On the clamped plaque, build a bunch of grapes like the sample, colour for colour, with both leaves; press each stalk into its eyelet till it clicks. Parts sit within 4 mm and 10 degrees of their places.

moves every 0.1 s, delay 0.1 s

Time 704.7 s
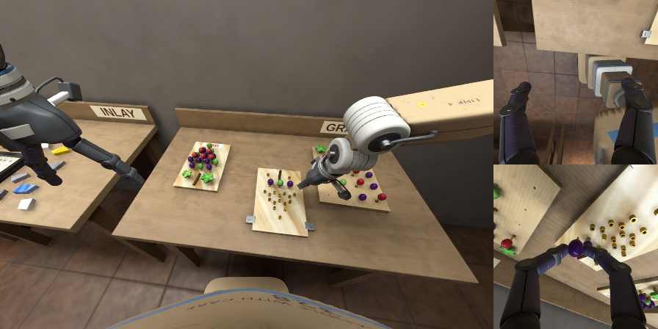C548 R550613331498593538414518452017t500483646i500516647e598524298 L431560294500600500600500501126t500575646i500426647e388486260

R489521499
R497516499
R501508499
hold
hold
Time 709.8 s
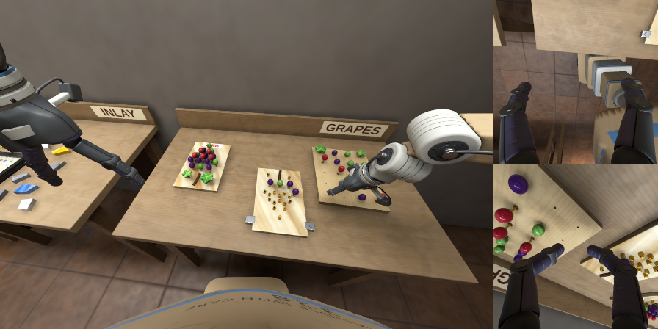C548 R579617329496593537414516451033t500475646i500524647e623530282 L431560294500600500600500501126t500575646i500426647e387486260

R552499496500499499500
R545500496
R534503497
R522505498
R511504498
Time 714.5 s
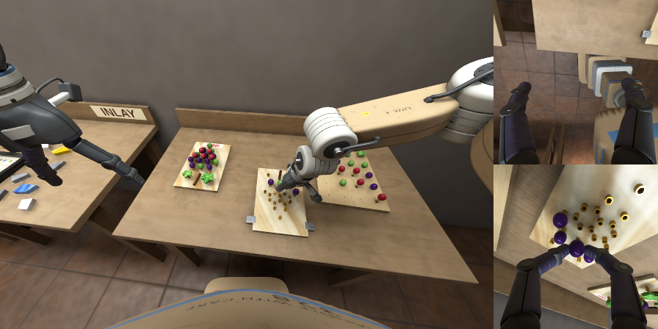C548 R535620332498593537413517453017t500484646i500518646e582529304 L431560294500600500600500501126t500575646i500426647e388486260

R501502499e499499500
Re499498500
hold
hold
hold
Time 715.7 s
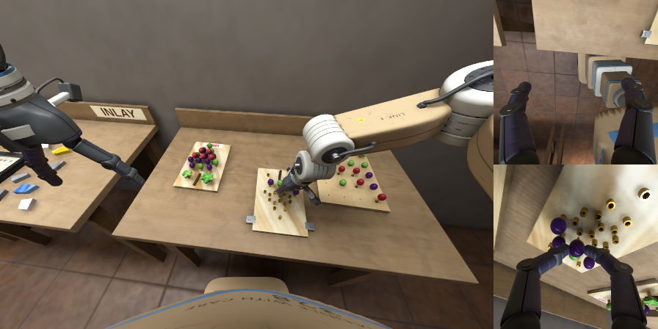C548 R535622332498593538414517453017t500484646i500518646e582530304 L431560294500600500600500501126t500575646i500426647e388486260

R502506500498500505500t500518492i500471486
R502508500498500504500t500522489i500466482
R502509500
R501509499
R501509498
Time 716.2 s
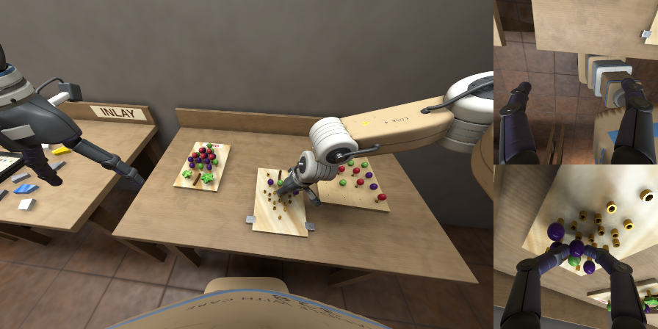C548 R535626333493593535413512453016t500485645i500517646e586533303 L431560294500600500600500501126t500575646i500426647e388486260

R501508498
R501509498
hold
R502506498
R502500498
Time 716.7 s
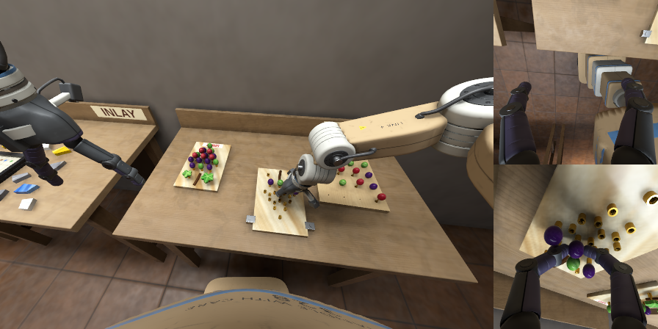C548 R535628333493593536413512453016t500484645i500517645e586535304 L431560295500600500600500501126t500575646i500426647e388486261

R502495498
R501495499
R501495498
R501495498
hold
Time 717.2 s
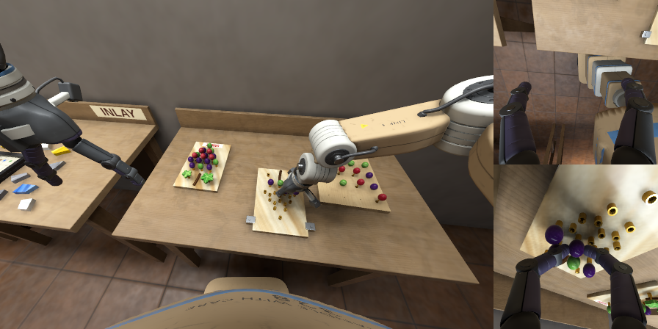C548 R535627332493593535413511453016t500484645i500517646e586534303 L431560294500600500600500501126t500575646i500426647e388486260

Rt500517492i500474488
Rt500506498i500491497
Rt500499500i500501500
Rt500497500i500503500
Rt500496500i500503500
hold
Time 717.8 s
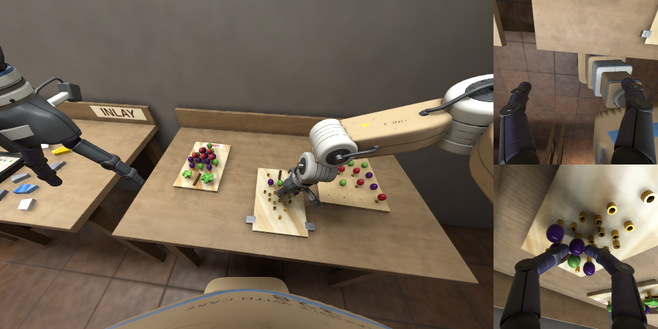C548 R535626333493593536413512453021t500482646i500520646e586534303 L431560294500600500600500501126t500575646i500426647e388486260

Rt500497500
Rt500497500i500501500
Ri500501500
Rt500497501
Rt500497501
R500499499t500497501
Rt500496501
R500498499
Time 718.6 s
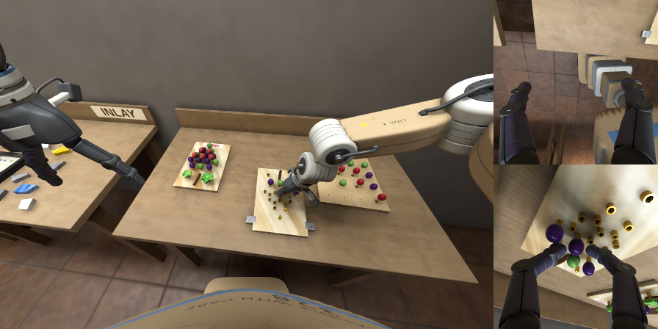C548 R535626333493593535413512452027t500478646i500522647e586534303 L431560294500600500600500501126t500575646i500426647e388486260

R501495499
R502487500
R506480502
R518479510t500500499
R532482518501500499500t500501500i500501500
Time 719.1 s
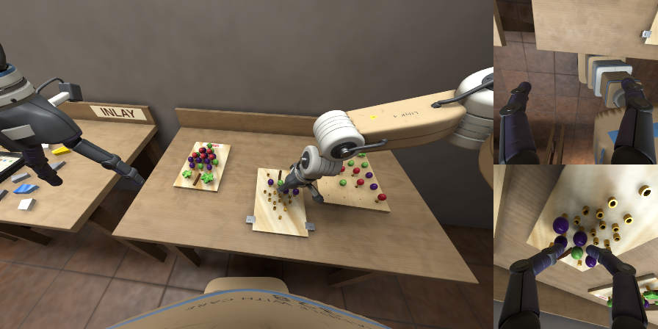C548 R537621333493593535413512452031t500475646i500522647e588531303 L431560294500600500600500501126t500575646i500426647e388486260

R543489525501499499500t500501500
R547495527i500501500
R549498528501499499500i500501500e528501487
R549499528501499498500t500499500i500501500e521500489
R548499528i500501500e518503490
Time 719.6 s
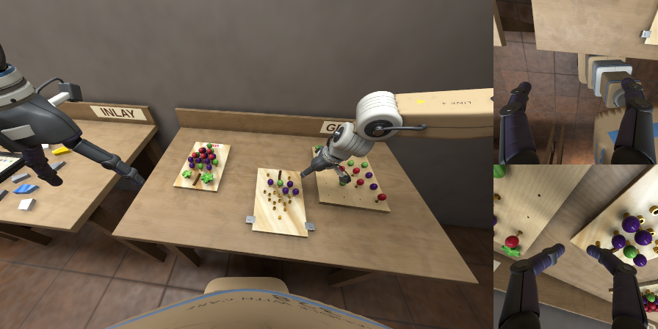C548 R560617348494593536414514451031t500476646i500524647e604529296 L431560294500600500600500501126t500575646i500426647e387486260

R548498529501500499500t500498500i500501500e514504492
R548499529501499498500t500499500i500501500e509502494
R547498528502499498500
R545498526
R539499522501500499500
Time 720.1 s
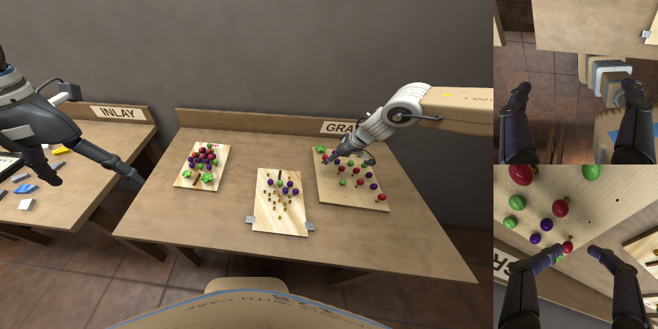C548 R586617364496593537415516450034t500474646i500525647e610530292 L431560294500600500600500501126t500575646i500426647e387486260

R528503516
R518505510
R509503505501500499500
R503500501
hold
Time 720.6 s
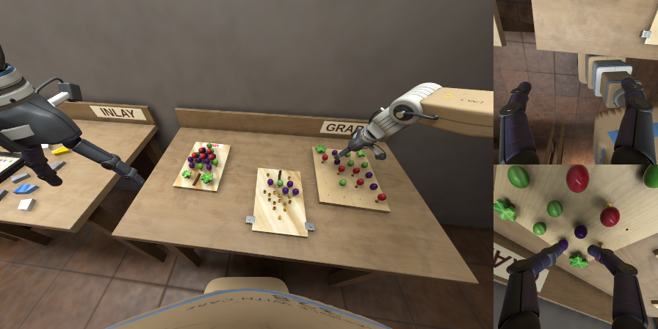C548 R597619371497593538415517450034t500474646i500525647e609533293 L431560294500600500600500501126t500575646i500426647e387486260

hold
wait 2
R498498498
R497498498
hold
hold
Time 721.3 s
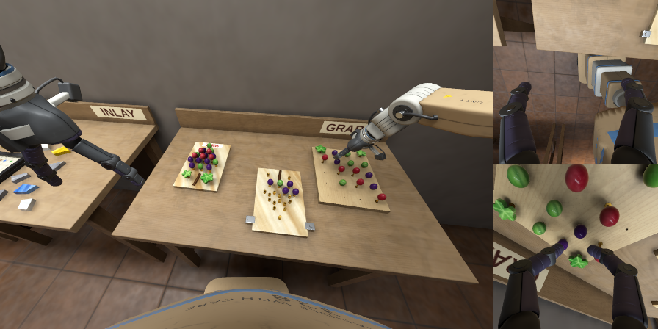C548 R597619371497592538415518450034t500474646i500525647e609533293 L431560294500600500600500501126t500575646i500426647e387486260

hold
R500513498
R500525498
R500522499
R500514499t500505500i500495500
R500507498
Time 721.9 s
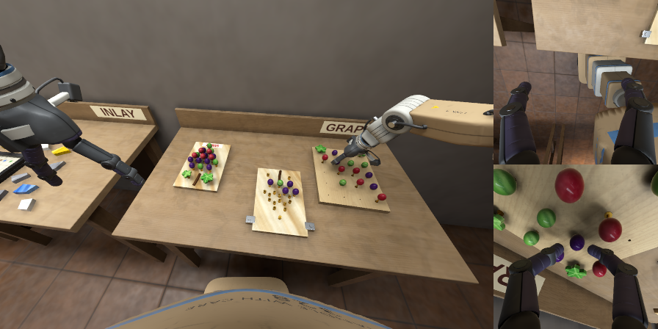C548 R597627371497593538415517450034t500474646i500525647e608538294 L431560294500600500600500501126t500575646i500426647e387486260

Rt500505500i500495500
Rt500505500i500494500
R500499499t500505500i500494500
Rt500503500i500498500
Rt500505498i500492497
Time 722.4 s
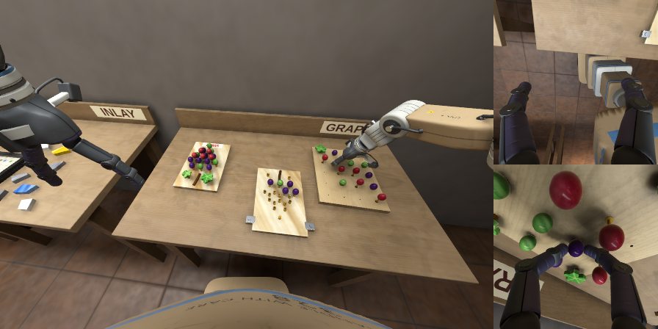C548 R597629371497592538415518450021t500481646i500519647e608539295 L431560294500600500600500501126t500575646i500426647e387486260

R499497498t500509496i500485494
R499494499t500513494i500480491
R500487499
R500480498t500513495i500480491
R496469497i500480492
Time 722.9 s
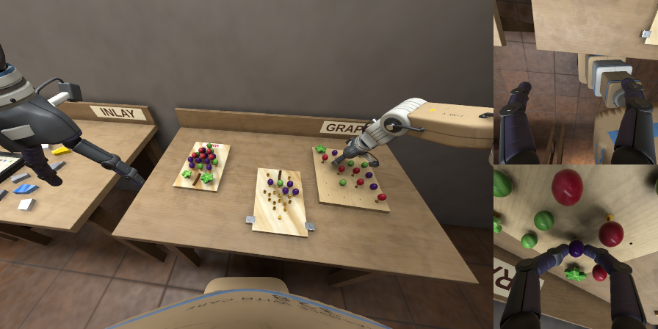C548 R597627371497592538415518450017t500484645i500517646e608538294 L431560294500600500600500501126t500575646i500426647e387486260

R489461494
R474469485e501479497
R460482477499501500500e497485500
R452492474e493491503
R449497473e489494506
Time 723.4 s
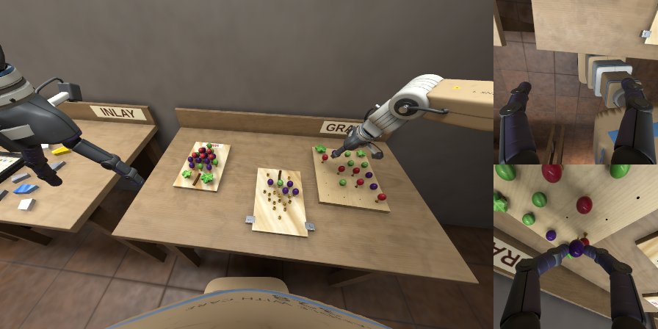C548 R587613365497592538415518451017t500484645i500517646e610528292 L431560294500600500600500501126t500575646i500426647e387486260

R448499473500501500500e484496509
R448499473e479498512
R450499473e475498513
R450499473e470497514
R449499472499501501500
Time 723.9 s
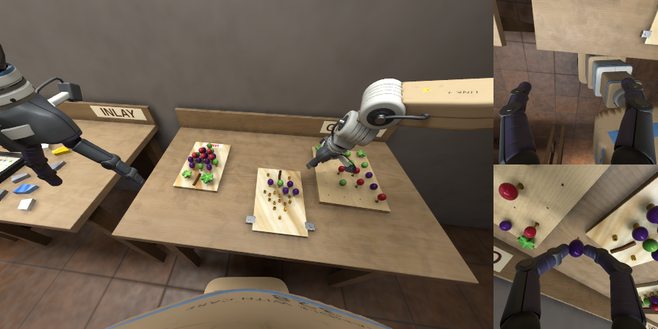C548 R560613352498592539414518452017t500484645i500517646e602526296 L431560294500600500600500501126t500575646i500426647e388486260

R451499473
R450499473
R452500474500501500500
R461510478
R473519485
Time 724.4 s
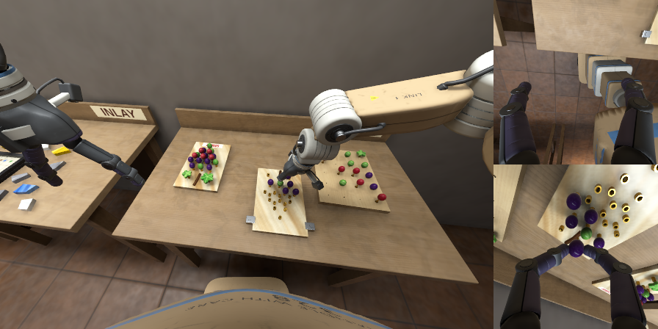C548 R533613337498592538413517453017t500484645i500517646e581525303 L431560294500600500600500501126t500575646i500426647e388486260

R486522491e483512503
R496518496e491511502
R501509499
hold
hold
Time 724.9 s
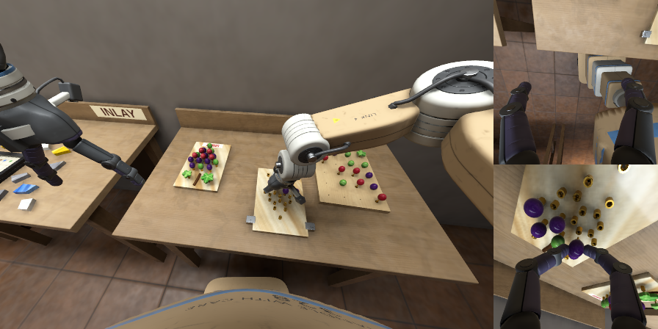C548 R525622333498592538413518453017t500484645i500517646e573531305 L432560294500600500600500501126t500575646i500426647e388486260

hold
hold
hold
R503499499
hold
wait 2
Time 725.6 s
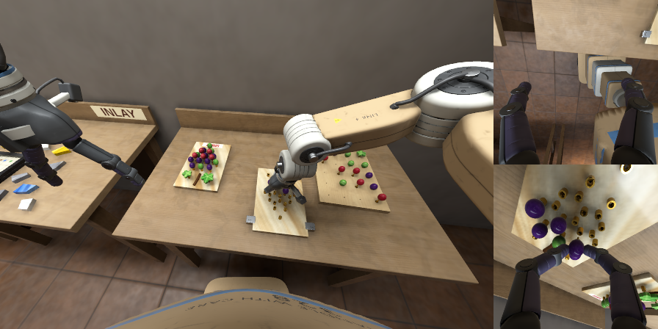C548 R526623334498592538413517453017t500484645i500517646e573531305 L431560294500600500600500501126t500575646i500426647e388486260

R501502499499500502500t500518492i500471485
R502506499498500504500t500522490i500466482
R502508499
R502509499i500466482
R500509499i500466481
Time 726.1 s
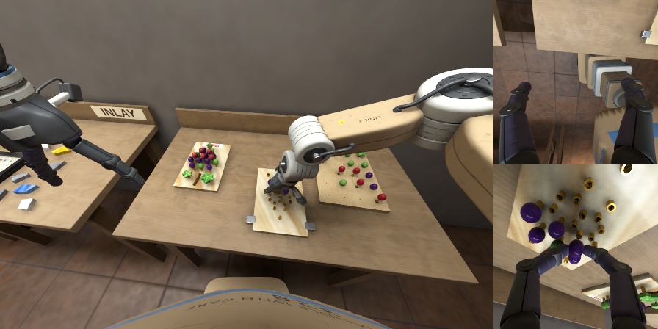C548 R526625334495593536413514453016t500484645i500517646e576533305 L431560294500600500600500501126t500575646i500426647e388486260

R501509499
R501508498
R502509498
Rt500523489i500467483
hold
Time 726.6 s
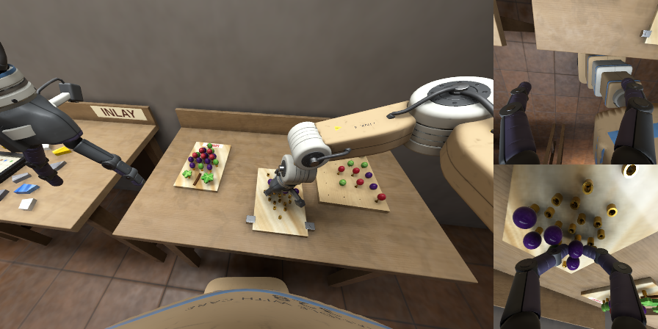C548 R526628334495593537413514453016t500483645i500516645e576536306 L431560295500600500600500501126t500575646i500426647e388487261

R502501499
R501495499
R501495499
hold
hold
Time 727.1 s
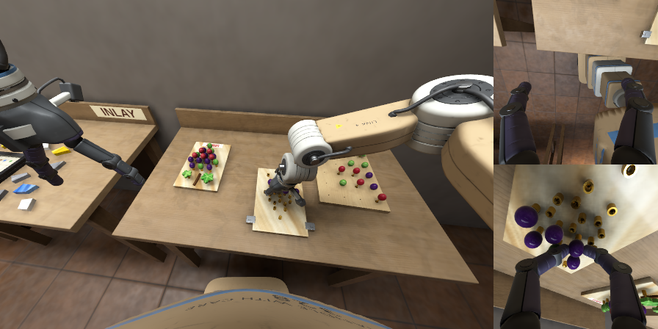C548 R526627333495593536413513453016t500484645i500517646e576535305 L431560295500600500600500501126t500575646i500426647e388486260

Rt500511496i500482493
Rt500499500i500499500
Rt500498500i500502500
Rt500496499i500504499
hold
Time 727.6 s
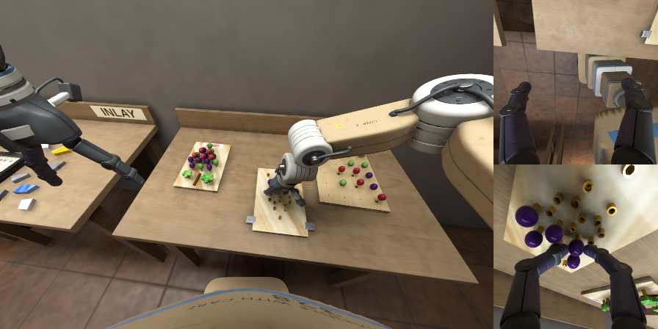C548 R526627334495593536413514453020t500482646i500519647e576535305 L431560294500600500600500501126t500575646i500426647e388486260

Ri500503500
Rt500498501
Rt500498501
R500499498t500498501i500501500
Rt500498501
Rt500498501
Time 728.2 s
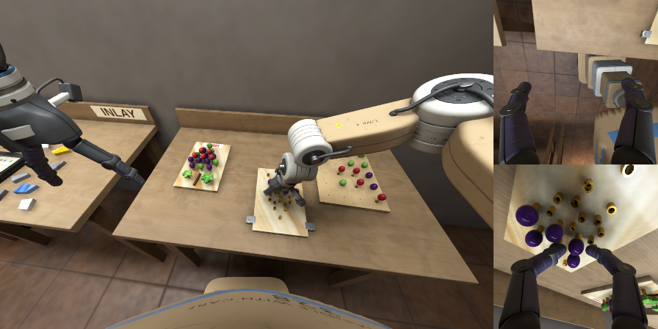C548 R526627334495593536413514453027t500478646i500522646e576535305 L431560294500600500600500501126t500575646i500426647e388486260

R501497499
R501492499
R502484499t500498500
R512479500t500499500
R528480502
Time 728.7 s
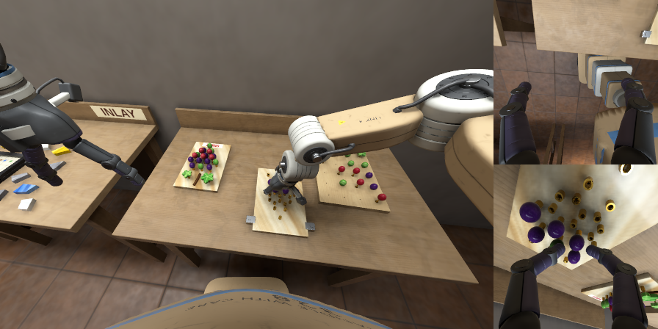C548 R526623333495593536413514453030t500476646i500523646e576532305 L431560294500600500600500501126t500575646i500426647e388486260

R541485505500499500500i500501500e538487491
R548492506500499499500
R552497506500499499500i500501500
R552499506500499499500
R552499506501499499500t500499500i500501500
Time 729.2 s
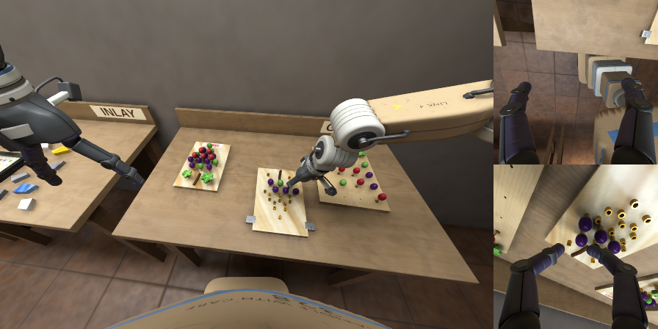C548 R547617337495593537413514452031t500476646i500523646e597527299 L431560294500600500600500501126t500575646i500426647e388486260

R551499506501499499500
R553499506i500501500e535501476
R552499506501500499500
R549499506501499499500
R546499506
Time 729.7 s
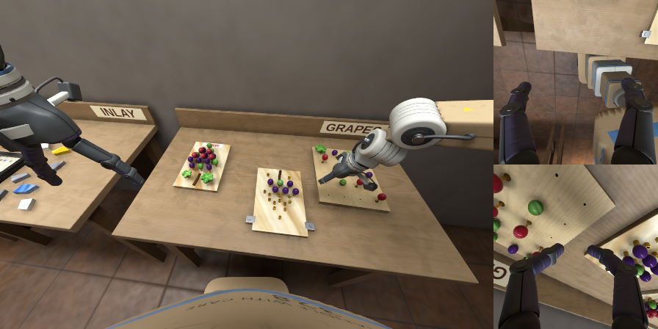C548 R575617341496593537414516451033t500475646i500525647e618528286 L431560294500600500600500501126t500575646i500426647e387486260

R537501504500500499500
R526504502
R515505501
R506502500
hold
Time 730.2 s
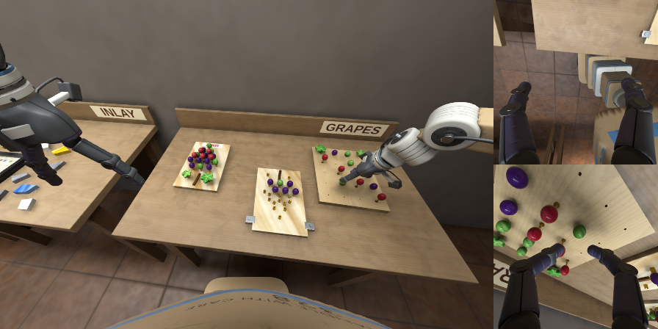C548 R592619343496593537415517450033t500475646i500525647e626531278 L431560295500600500600500501126t500575646i500426647e387486260

hold
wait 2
R498499499
R497498499
hold
hold
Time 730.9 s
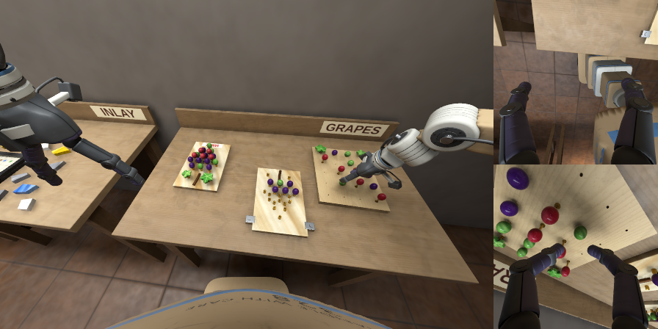C548 R593619343497593538415517450033t500475646i500525647e626531278 L431560295500600500600500501126t500575646i500426647e387486260

hold
R499512499
R499524500
R500523500
R500514499t500506500i500495500
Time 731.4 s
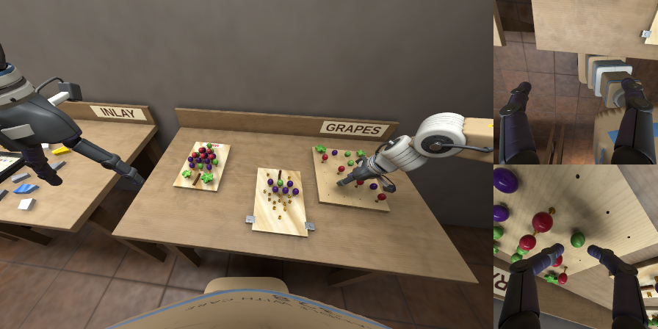C548 R592626343497593537415517450033t500475646i500525647e625534279 L431560295500600500600500501126t500575646i500426647e387486260

R500506498
R499502498t500506500i500495500
R500500499t500506500i500495500e497497503
Rt500506500i500495500e497496503
Rt500502499i500497499
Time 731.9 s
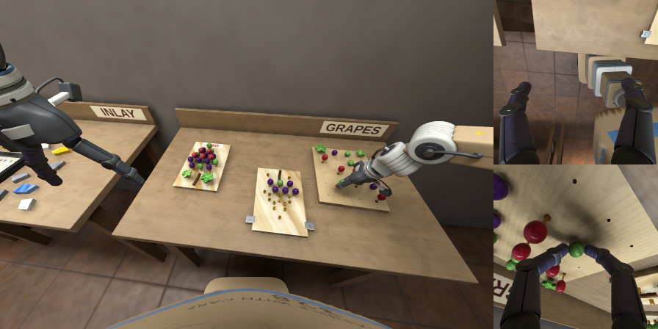C548 R592630343497593538415517450020t500483647i500520647e625536280 L431560295500600500600500501126t500575646i500426647e387486260

Rt500506497i500489496
R499497499t500511495i500482493
R499494499t500513495i500480492
R499488499t500513495
R499481499
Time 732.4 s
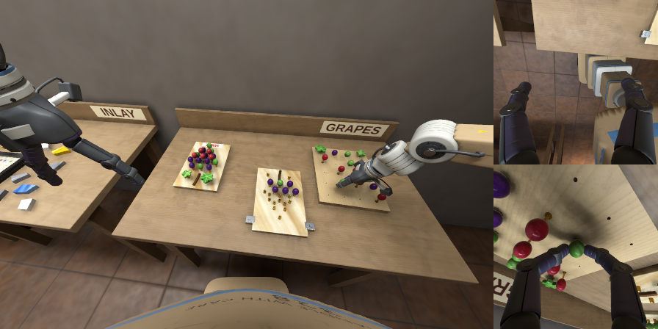C548 R592629343497593538415517450017t500484646i500518646e625535280 L431560294500600500600500501126t500575646i500426647e387486260

R496470498
R491462498
R474469496
R457481494
R448491494500501499500
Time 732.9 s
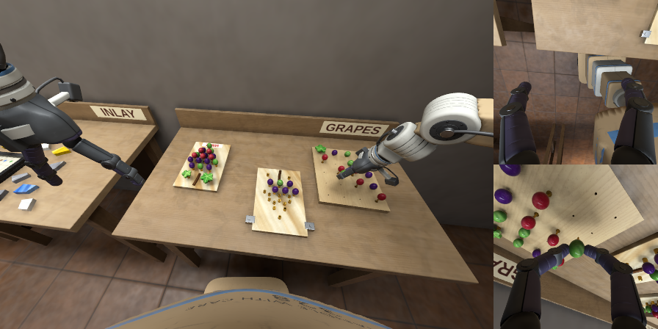C548 R585614342496592538415517450017t500484646i500518646e624528280 L431560295500600500600500501126t500575646i500426647e387486261

R444496494e463491531
R444499493e459493530
R446499492e457496527
R446499492500501501500e456498524
R447498493e452498521
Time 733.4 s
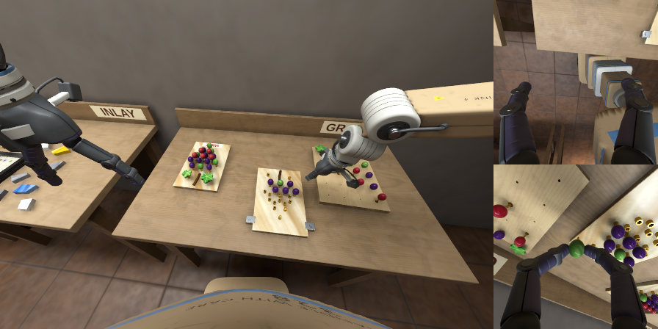C548 R556613339498592538414518451017t500484646i500518646e605524295 L431560294500600500600500501126t500575646i500426647e388486260

R446498493
R446499492
R447499493500501500500
R449501493
R459510494
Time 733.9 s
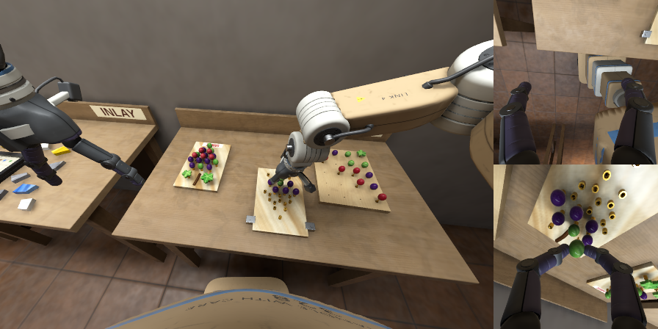C548 R527613336498593538414518453017t500484646i500518646e578524303 L431560294500600500600500501126t500575646i500426647e388486260

R472519495
R487520497
R497517498
R501509499
hold
